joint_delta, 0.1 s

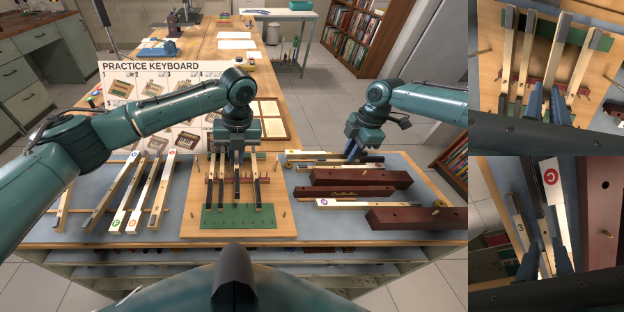R joints 91 47 -107 67 97 -76 -71, 558 -362 52, 0 0 -100, -100 0 0, 21. L joints 78 9 -77 79 76 -98 -112, 486 -6 100, 0 0 -100, 1 -100 0, 11. Torso joints 357. Base. Head 0 45. Camera 111 0 488, 71 0 -70, 0 -100 0

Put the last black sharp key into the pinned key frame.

R500501500502499502501500 L498503500504497504501489 B500500500 E500500
